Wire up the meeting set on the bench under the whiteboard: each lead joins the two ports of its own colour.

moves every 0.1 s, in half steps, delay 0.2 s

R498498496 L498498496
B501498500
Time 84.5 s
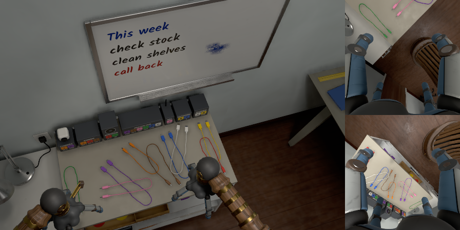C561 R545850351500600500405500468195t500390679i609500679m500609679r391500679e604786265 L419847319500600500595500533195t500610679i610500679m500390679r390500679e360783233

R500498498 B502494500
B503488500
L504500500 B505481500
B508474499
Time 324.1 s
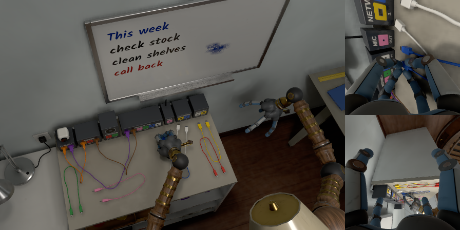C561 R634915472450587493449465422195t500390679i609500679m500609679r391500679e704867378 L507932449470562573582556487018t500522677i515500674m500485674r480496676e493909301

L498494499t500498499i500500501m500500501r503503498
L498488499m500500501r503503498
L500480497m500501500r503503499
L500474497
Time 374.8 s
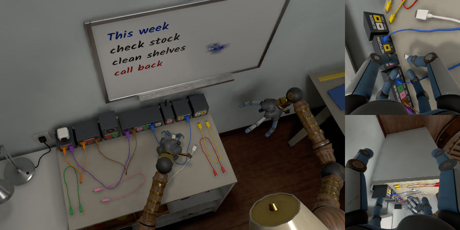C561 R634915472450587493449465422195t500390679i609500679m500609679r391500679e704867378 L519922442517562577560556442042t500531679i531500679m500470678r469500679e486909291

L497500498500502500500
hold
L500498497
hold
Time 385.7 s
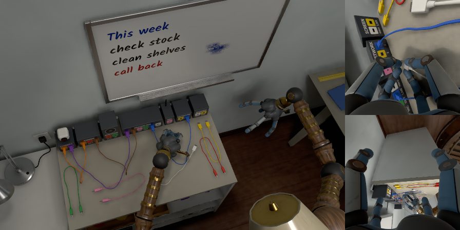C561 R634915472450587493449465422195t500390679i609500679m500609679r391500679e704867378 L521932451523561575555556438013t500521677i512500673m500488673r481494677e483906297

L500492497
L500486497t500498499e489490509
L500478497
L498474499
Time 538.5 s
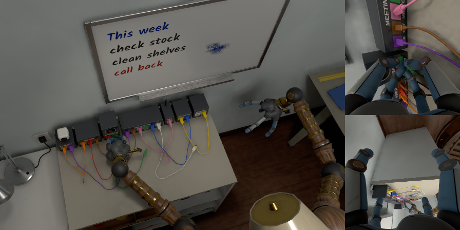C561 R634915472450587493449465422195t500390679i609500679m500609679r391500679e704867378 L443924440480559578579557476001t500516677i509504672m498496671r482496677e535907321

L497500505t500486491i487496492m502511493r523505486e502492514
L498500503t500484490i484496490m502513491r525505484
L498500503t500482488i482496487m502516489r528505481
L498500503t500482489
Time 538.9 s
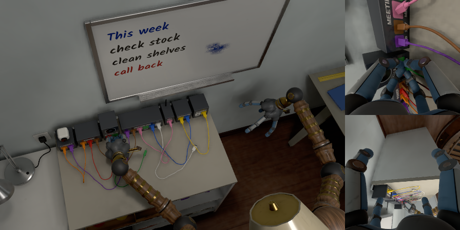C561 R634915472450586493449465422195t500390679i609500679m500609679r391500679e704867378 L442924441480559578578557477001t500516677i509504673m498496671r483495677e535906322

L498500503i482496488
hold
hold
L498504503t500481488i481496486m502517488r529505480
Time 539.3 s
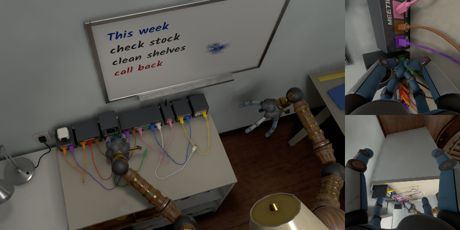C561 R634915472450587493449465422195t500390679i609500679m500609679r391500679e704867378 L442924441480559578578557477000t500516677i509504672m498496671r483495677e535906323

L498504506i480496486r530505480
L498504506m502518487r530504479
L497504508t500480487
L496504509
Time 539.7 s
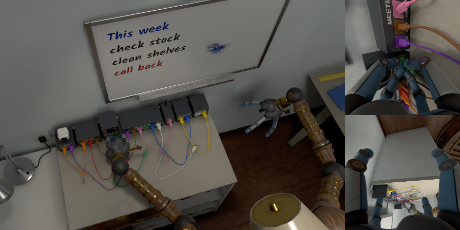C561 R634915472450586493449465422195t500390679i609500679m500609679r391500679e704867378 L442924442480559578578558477000t500516677i508504672m498496671r483496677e535906323

L496504509
L495504511
L495504514
L495506514
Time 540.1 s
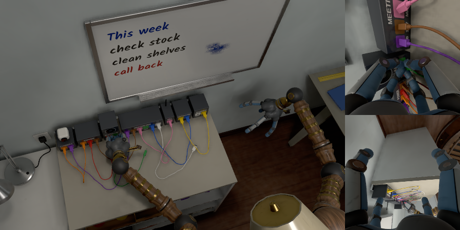C561 R634915472450586493449465422195t500390679i609500679m500609679r391500679e704867379 L442924442479560578579557477000t500516677i508504672m498496671r483496677e535905324

hold
L494508515
hold
L494508515
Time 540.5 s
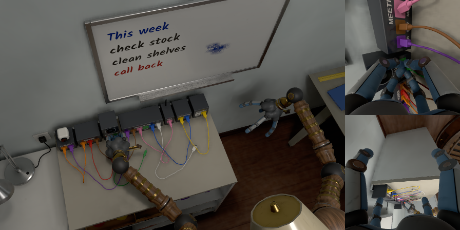C561 R634915471450586494449465422195t500390679i609500679m500609679r391500679e704867379 L442924443479560577579557477000t500516677i508504672m498496670r483496677e535905325

hold
hold
hold
L494510513
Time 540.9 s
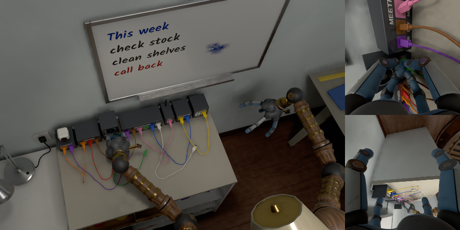C561 R634915472450586494449465422195t500390679i609500679m500609679r391500679e704867379 L442924443479560577579557477000t500516677i508504672m498497670r483496677e535904325

L494510515t500476484i475496481m502522483r535504475
L493512517t500475483i474496479m502523482r536504473
hold
hold
Li473495479m502523482
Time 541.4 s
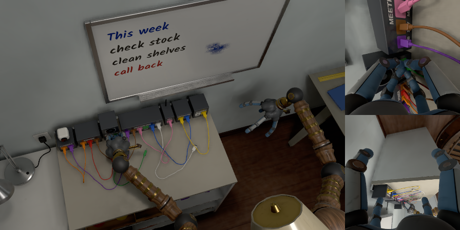C561 R634915471450586494449465422195t500390679i609500679m500609679r391500679e704867379 L442924444479560577579557477000t500516677i508505672m498497670r484496677e535904325

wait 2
L492512514
L491514516
hold
L493514517
hold
L491514516
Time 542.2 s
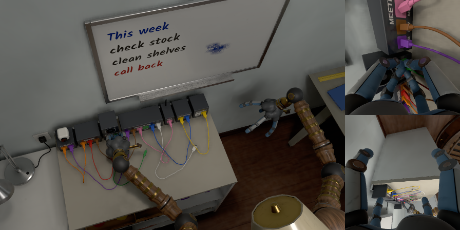C561 R634915471450586494449465422195t500390679i609500679m500609679r391500679e704867379 L442924444478560577579558478000t500516677i508505672m498497670r484496677e535904325

hold
L491514516
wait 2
L493506510504506498500t500487492i486497490m501512491r519502488
L494498505t500501500i499500500m500501500r499500500
L494494505i501500500m500499500
L495494504i500499500
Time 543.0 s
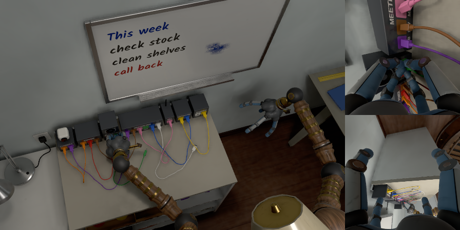C561 R634915472450587493449465422195t500390679i609500679m500609679r391500679e704867379 L442924444479560577579557477001t500518678i509506673m498497670r483496677e535904325

Lt500498499i500499499m500498500r500498500
L498498503t500499498i500499499m500498500r499497499
Lt500503499i506498501m501490503r494498500
Lt500504499i510496503m501485506r492499501
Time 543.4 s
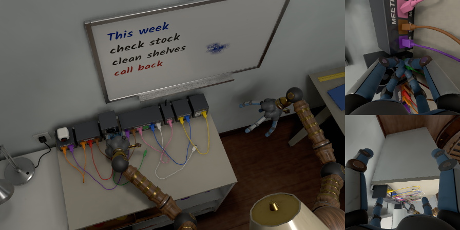C561 R634915472450587493449465422195t500390679i609500679m500609679r391500679e704867379 L441923444479560577579557477006t500521679i511506673m498496670r482499677e535904326

Lt500505500i511496504m502484507r491499502
Lt500503501i508497504m501488505r490499503
L497500498t500501501i509496505m502487506r488500504
L496498495i511496505m502485506r487500504
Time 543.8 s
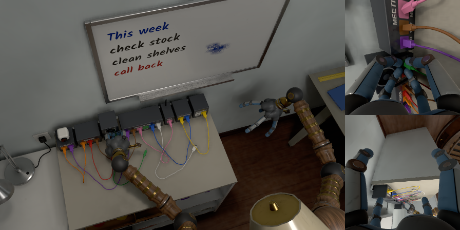C561 R634915472450586493449465422195t500390679i609500679m500609679r391500679e704867378 L442923444480559578579557477020t500525678i517503675m498486674r480499676e535904325

L500498490i511495505m503484507r487501504
L500500486i511496504m503485506r488500504
L504500476i508497504m503487506
L507504469503500500500i506498502m502489504r493500503
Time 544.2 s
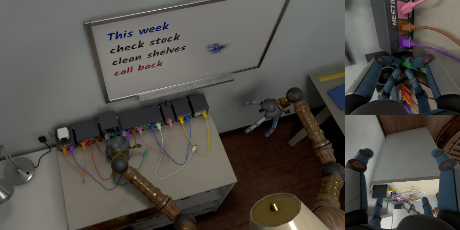C561 R634915472450587493449465422195t500390679i609500679m500609679r391500679e704867378 L442922442480559578579557477031t500526679i526499679m500475678r472499678e535905324

L506516470510496502500i498501499m500499500r497501502
L503526478518494505500t500498500i494502498m499508498r502501500e512530440
L499526484521492505500t500497499i491502496m499511495r507501497
L498520489517494504500t500489494i480501490m499522489r520501490
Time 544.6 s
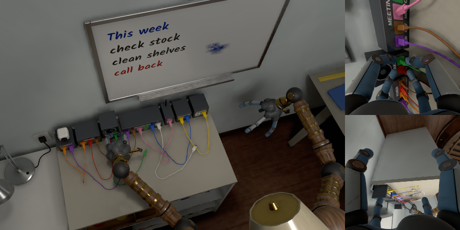C561 R634915472450587493449465422195t500390679i609500679m500609679r391500679e704867378 L444925437477553582578560483037t500526679i529499680m501469681r468499681e537911313

L499514492510496502500t500499500i498500499m499504498r503501499
Lt500493497i490500495m499511495r511501495
Lt500488494i484500491m500517491r517500491
L500500500t500504502i506500503m500494503r496500503
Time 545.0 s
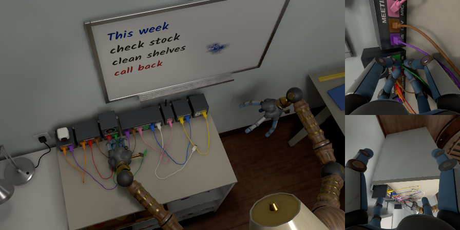C561 R634915472450587493449465422195t500390679i609500679m500609679r391500679e704867378 L443928436473546585577563491018t500520676i518500675m500482675r480500675e537914305

Lt500510505i512500507r490500507
Lt500513506i516500508r488500507
Lt500505502i507500503m500494503
Lt500501500i502500500r496500501
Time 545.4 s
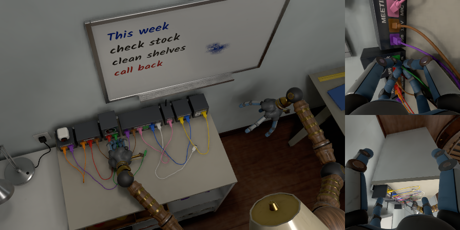C561 R634915472450587493449465422195t500390679i609500679m500609679r391500679e704867378 L443928436473545585577563491026t500524679i523500679m500478677r478500678e537914306

Lt500495499i495500499m500502500r503500500
L500498497t500494500i494500500m500504501r505500500
L501496498i495500500m500505500
Lt500495500i495500500m500505500r506500500
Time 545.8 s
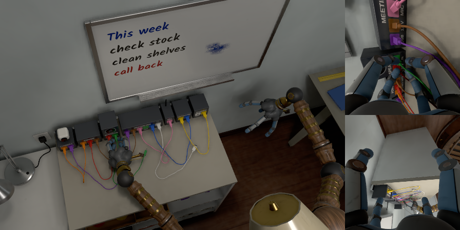C561 R634915472450587493449465422195t500390679i609500679m500609679r391500679e704867378 L443928436473545585577563491024t500522679i522500679m500478679r478500679e537914306

Lt500494500i494500500m500506500r506500500
Lt500494500i494500500m500505500r506500500
Lt500495500i494500500m500506500r506500500
L500496497t500494499i494500499m500506499r506500499
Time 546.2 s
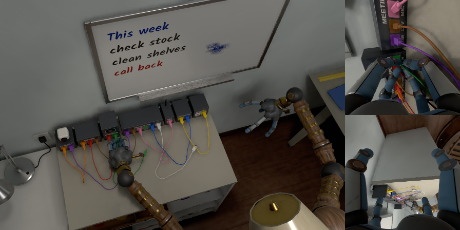C561 R634915472450587493449465422195t500390679i609500679m500609679r391500679e704867378 L444928436473545585577563491010t500514679i515500680m500484679r485500680e537914306

L497496498t500494499i499500499m500506499r507500499
L497498500t500494500m500501499r507500499
L498498503t500494499r508500500
L498498506t500499499r509500500
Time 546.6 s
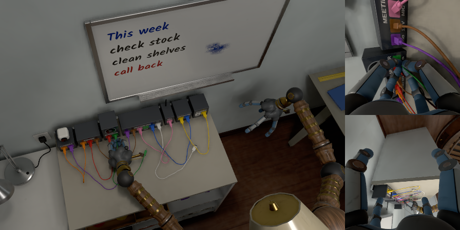C561 R634915472450587493449465422195t500390679i609500679m500609679r391500679e704867378 L443928436473545585577563491004t500511680i514500679m500487680r489500680e537914306

L497498508t500496498i498501499m500503499r509500499
L496498509t500490495i489501494m500511494r514500490
L496500509t500484492i482500490m500519489r523499483
L495500511t500481488i477500486m500524485r528499478
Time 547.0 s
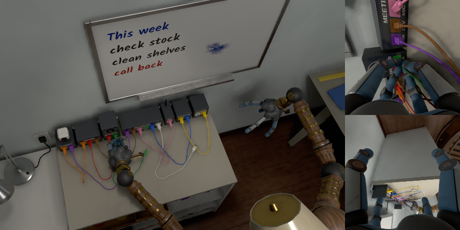C561 R634915472450586493449465422195t500390679i609500679m500609679r391500679e704867378 L443927437473546585577563491004t500510680i514500679m500487679r490501684e537914307

L495500511r527500480
L494502513
L492502514
hold
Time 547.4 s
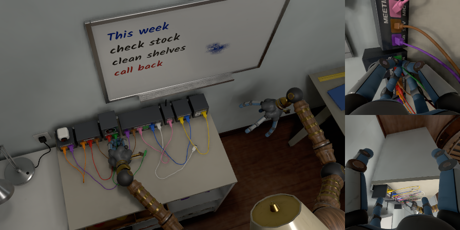C561 R634915472450586493449465422195t500390679i609500679m500609679r391500679e704867379 L443927437473545585577563491002t500510680i513502678m498488679r490501681e537913308

hold
L495502514500498500500
L494502515
L494504515
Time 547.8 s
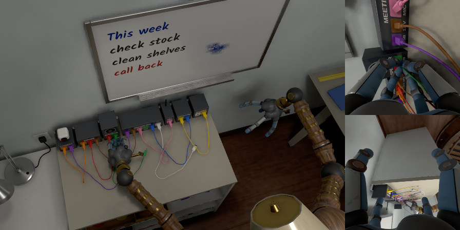C561 R634915472450586493449465422195t500390679i609500679m500609679r391500679e704867379 L443927437473545585577563491002t500510680i513503678m498489678r490501681e537913308

L495504518
hold
L495504518
L495506518
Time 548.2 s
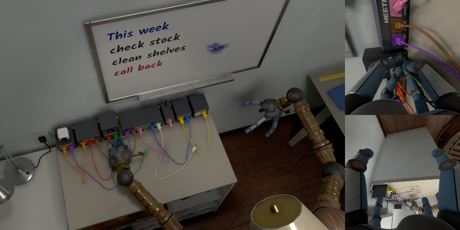C561 R634915472450586493449465422195t500390679i609500679m500609679r391500679e704867379 L443927438473545585577563492002t500511680i512504677m498490678r490502681e537913308

hold
hold
L497502508t500481489i481495489m502518489r525498484
L498500499t500482490i482496490m502517490r523498485
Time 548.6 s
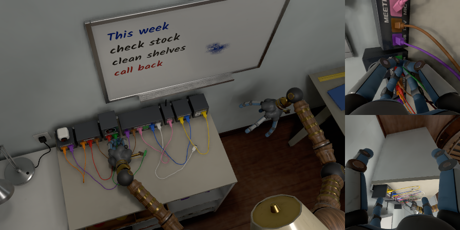C561 R634915472450586494449465422195t500390679i609500679m500609679r391500679e704867379 L443927438472544585577564492002t500511680i512505677m498490677r490502681e537913308

L500498497t500490493i490496493m502510493r514499490
Lt500505497i504496498m501495498r497499496
L498496499t500517500i514496501m502485501r485499498
L500492497t500516499i515496502m502483502r483499499
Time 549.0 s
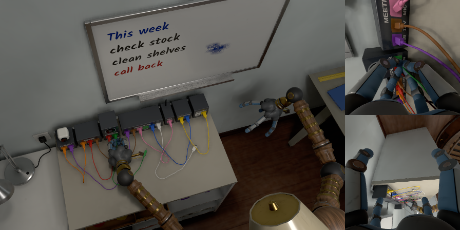C561 R634915472450587493449465422195t500390679i609500679m500609679r391500679e704867379 L443927438473545585577563492003t500512679i512504677m498489677r489501680e537914307

L501486491r483500501
L501484488m500494501r490500501
L501476484t500500501m500499500r494500500
L505468482500502500500t500500501r496500500
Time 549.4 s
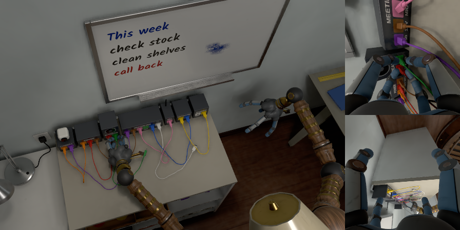C561 R634915472450586493449465422195t500390679i609500679m500609679r391500679e704867378 L443925437472545585577563491035t500527678i527500679m500473679r472500678e537914307

L516466477498506499500r498500501
L531468470497514498500r501500501
L544474465494522498500r503500500e494506484
L554480462491528499500e493506485
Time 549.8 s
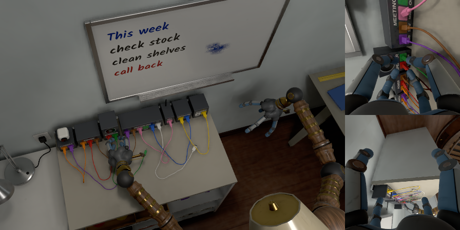C561 R634915472450586493449464422195t500390679i609500679m500609679r391500679e704867378 L448917430479547586577562484035t500527679i527500679m500473679r469500679e536915303

L561486462490534498500
L564494461490536498500
L566500465488536499500r501500500
L566506468488536499500
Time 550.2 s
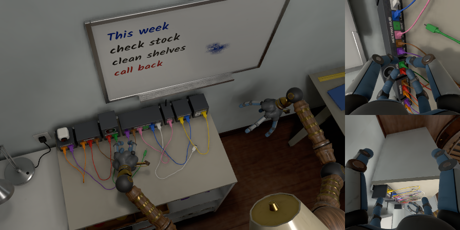C561 R634915472450586493449465422195t500390679i609500679m500609679r391500679e704867378 L463915422500554584570560462035t500527679i527500679m500473679r472500679e534917298

L561516472490534500500
L555522480492530501500
L541528490493522500500
L527530497496514499500
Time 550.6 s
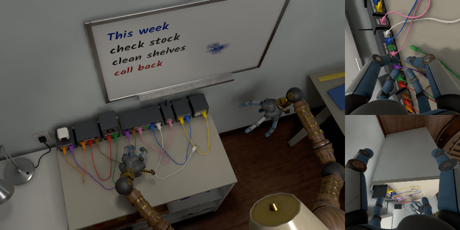C561 R634915472450587493449465422195t500390679i609500679m500609679r391500679e704867378 L477919417518560578558557442035t500527679i527500679m500473679r472500679e532918295

L513520499498508499500
L504508498
hold
L500500497
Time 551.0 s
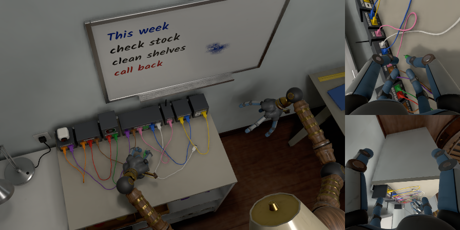C561 R634915472450587493449465422195t500390679i609500679m500609679r391500679e704867378 L480923417522561576556556439035t500527679i527500679m500473679r472500679e532918294

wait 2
L503512517499500502500
L508524535
L508528535e515492528
L506528523
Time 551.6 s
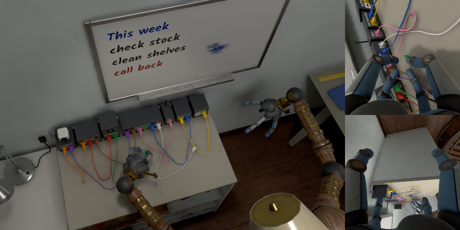C561 R634915472450587493449465422195t500390679i609500679m500609679r391500679e704867378 L481925420522561576555556438035t500527679i527500679m500473679r472500679e533917297

L504522512
L500518500
L500510497
Lt500497500i497500500m500503500r502500500
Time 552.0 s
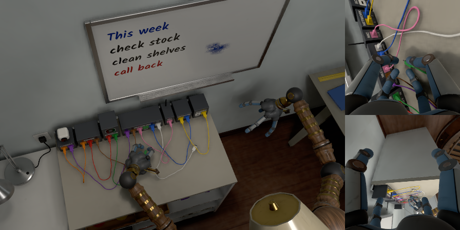C561 R634915472450587493449465422195t500390679i609500679m500609679r391500679e704867378 L482931425522562576555556438035t500527679i527500679m500473679r472500679e534917298

L498504499498500499500t500495500i495500500m500505500r507501500
L498506499r509501500
Lt500495500i495500500m500505500r504501501
L500502497t500501500i495500500m500505500r499501500
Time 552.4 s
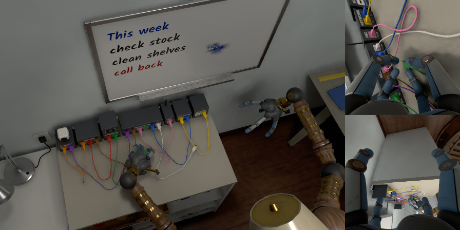C561 R634915472450587493449465422195t500390679i609500679m500609679r391500679e704867378 L482932425522562575555556438025t500521678i524500679m500477679r478499679e534917298

L500502497t500501501i498500500m500502500r501501500
Lt500497498i495500497m500505497r507502497
Lt500493497i491500494m500509494r512502494
Lt500491496i488500493m500512493r516502492
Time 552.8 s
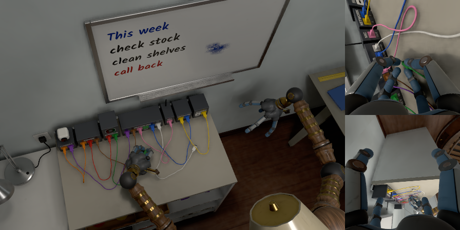C561 R634915472450587493449465422195t500390679i609500679m500609679r391500679e704867378 L482932425522562575555556438020t500520678i520500679m500480679r479498679e534917298

L497494498t500492496r514503493
L498486496t500496498i499500500m500501500r507506497
L500478497t500498499i504499502m500496502r502507499
L500474497
